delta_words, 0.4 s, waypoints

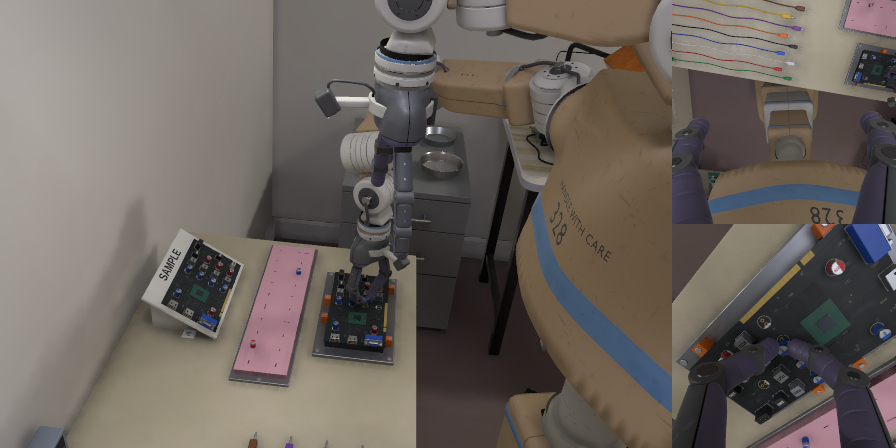R 104 800 998, 0 100 0, -78 0 -63, 5, tips 0 -12 145, 0 10 146. L 80 378 630, 0 100 0, -11 0 99, 126, tips 0 75 146, 0 -74 147. Base. Camera 848, 3 54 84, 100 -6 0

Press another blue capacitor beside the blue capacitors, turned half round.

R down 4 close 5t500508497i500488495 L right 0 tipaway 0
